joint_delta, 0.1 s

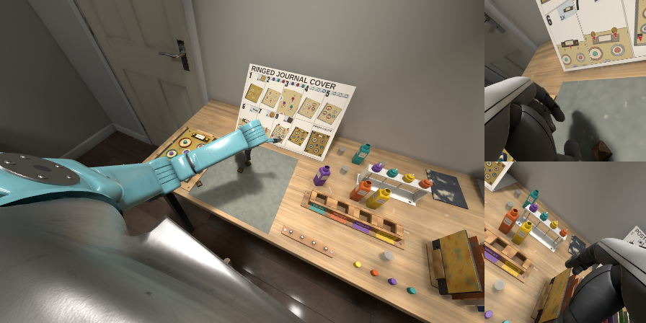R joints 18 53 -3 139 45 -97 39, 400 -304 230, 0 0 -100, 100 0 0, 96, tips 15 -12 123, 21 106 124, 4 106 125. L joints 34 27 -34 91 0 -97 82, 524 311 50, 0 0 -100, -55 -84 0, 18, tips 17 -24 107, 17 -70 108, 6 -44 74. Torso joints 351. Base. Head 34 51. Camera 117 43 599, 52 35 -78, 56 -83 0

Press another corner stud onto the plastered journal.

R502500500502502498501500 L509459474457473483564501t500500500i500500500m500500500 T499
